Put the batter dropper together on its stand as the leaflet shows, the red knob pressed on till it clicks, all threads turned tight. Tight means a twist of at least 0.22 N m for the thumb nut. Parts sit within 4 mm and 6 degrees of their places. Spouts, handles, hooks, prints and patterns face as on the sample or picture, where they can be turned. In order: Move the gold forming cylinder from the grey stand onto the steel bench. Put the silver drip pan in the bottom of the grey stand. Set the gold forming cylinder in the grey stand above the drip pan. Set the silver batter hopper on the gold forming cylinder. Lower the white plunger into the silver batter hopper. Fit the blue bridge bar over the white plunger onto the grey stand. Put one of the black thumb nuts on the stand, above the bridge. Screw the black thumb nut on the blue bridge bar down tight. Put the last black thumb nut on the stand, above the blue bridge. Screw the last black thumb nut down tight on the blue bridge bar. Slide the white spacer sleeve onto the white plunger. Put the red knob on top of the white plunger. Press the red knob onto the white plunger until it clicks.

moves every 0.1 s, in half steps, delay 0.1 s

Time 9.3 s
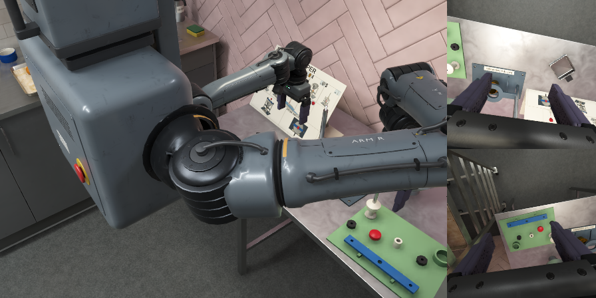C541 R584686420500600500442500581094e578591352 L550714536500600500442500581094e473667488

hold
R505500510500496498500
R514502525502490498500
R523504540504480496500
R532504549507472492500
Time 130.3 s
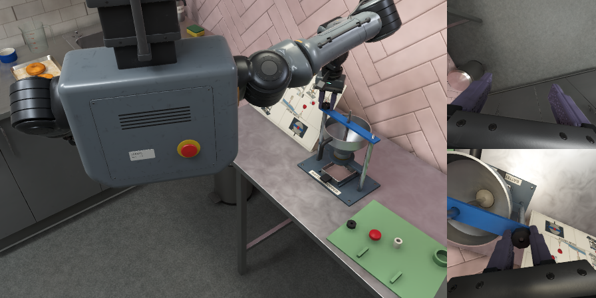C541 R585728564500600500408500540029e590617502 L383738586500600500401500483094e392691496

R500500500500518500500
R500500500500496500500
hold
hold
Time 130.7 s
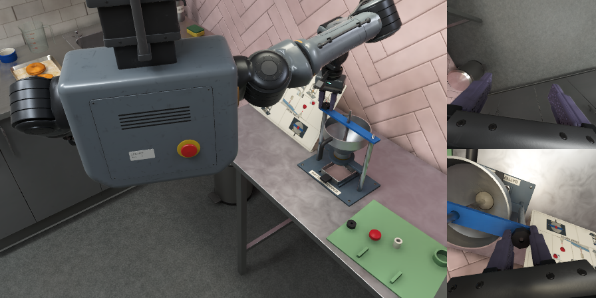C541 R585728564500600500409500542029e591617502 L383738586500600500401500483094e392691496

hold
hold
R500500500500496500517
hold
hold
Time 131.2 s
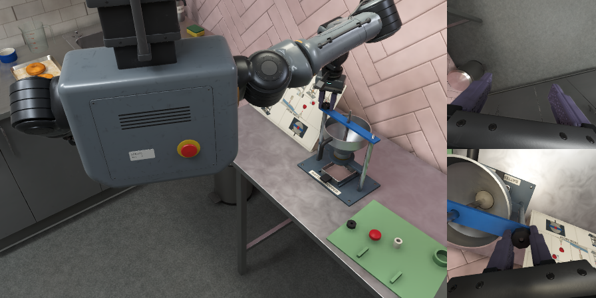C541 R585728564500600500409500541029e591618502 L383738586500600500401500483094e392691496

hold
hold
hold
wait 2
R500476500
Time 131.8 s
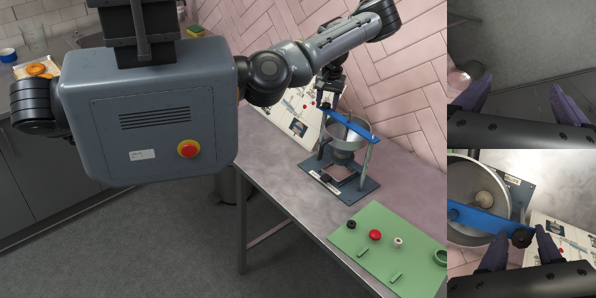C541 R585728564500600500408500540046e591617502 L383738586500600500401500483094e392691496

R498452494500498500506
R495456465504486496500
R487476433510474495500
R482496424510472497500
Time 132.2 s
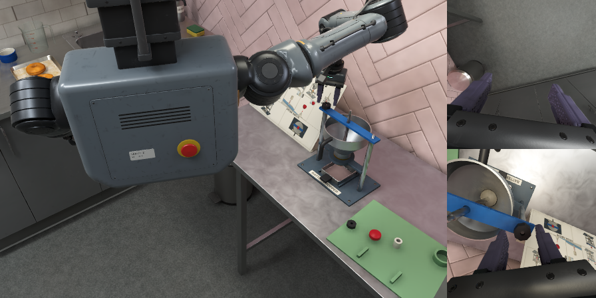C541 R584720559502600503406501533046e598620489 L383738586500600500401500483094e392691496

R479508434508474499500e534634396
R483512438510474499500e514632403
R492516425510472499500e502602394
R501520416510470497500e495572385
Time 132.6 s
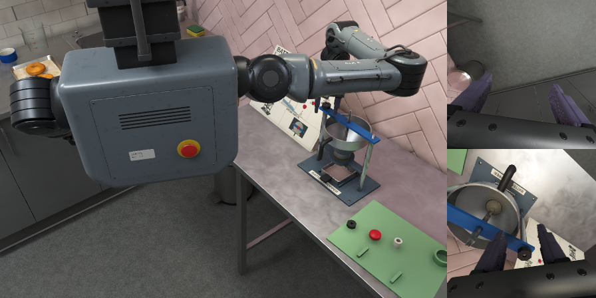C541 R580722545501599512401499513052e602647466 L383738586500600500401500483094e392691496

R505524414512468499500e488550375
R507528414514468501500e477542366
R511532415514466501500e463544365
R515536417514466501500e448542371
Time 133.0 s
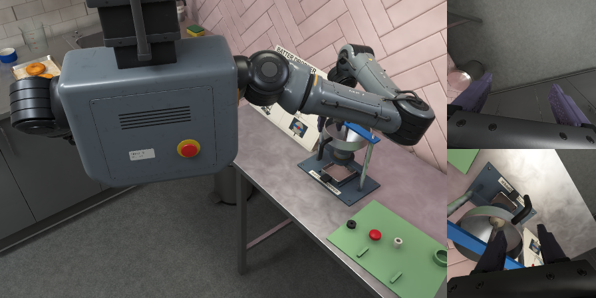C541 R581727525497598521401500488052e597658437 L383738586500600500401500483094e392691496

R520540421514466503500e439538383
R526544424514466503500e434536398
R530548428514466503500e440526419
R531550432512466505500e451516440
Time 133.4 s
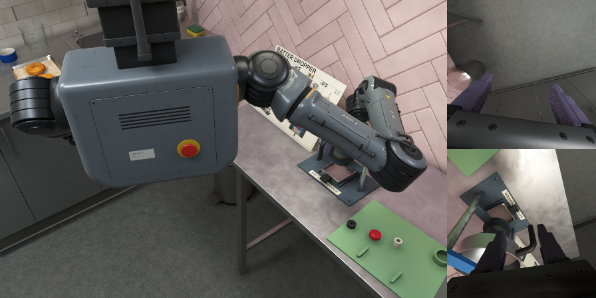C541 R586736508488595529407500464052e583665414 L383738586500600500401500483094e392691496

R535554437512466505500e455528462
R537558441511466507500e468526479
R534562445511466509500
R536564447511464507500
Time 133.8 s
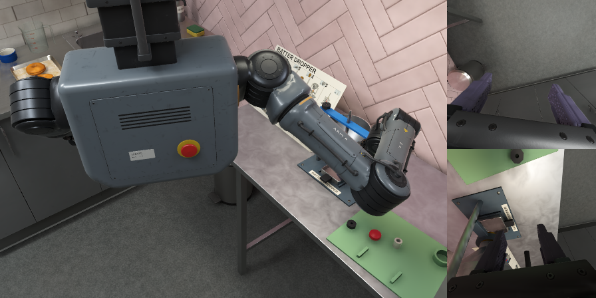C541 R593749494475591533419499441052e577669409 L383738586500600500401500483094e392691496

R536568451509464507500
R534572455509466509500
R529576460509466511500
R525578462507466511500
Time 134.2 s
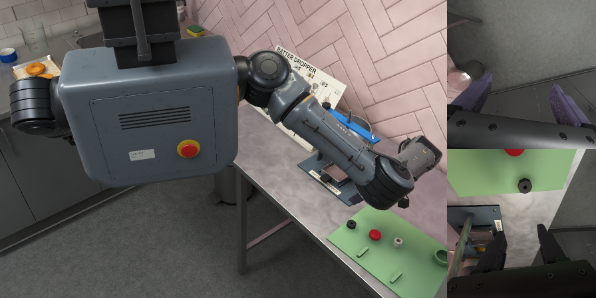C541 R601764484460586532437500422052e584669419 L383738586500600500401500483094e392691496

R520564470505472508500
R518548477504480504500
R511526485
hold
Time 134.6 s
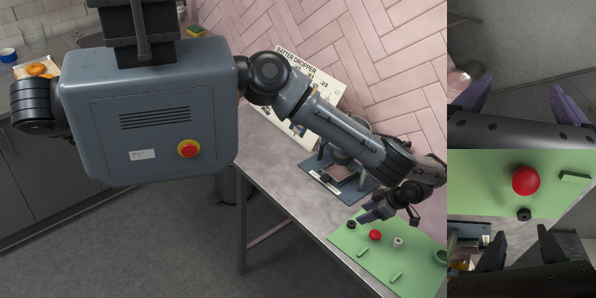C541 R605777478449582527453500412052e590671434 L383738586500600500401500483094e392691496

hold
hold
R488514503
R476530504
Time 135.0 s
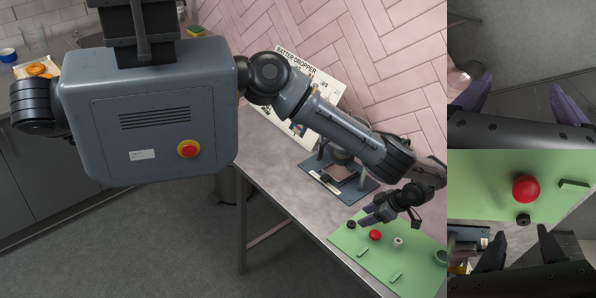C541 R605777478450582527453500412052e589672434 L383738586500600500401500483094e392691496

R467542509500500502500
R469546514
R477538514
R485526507
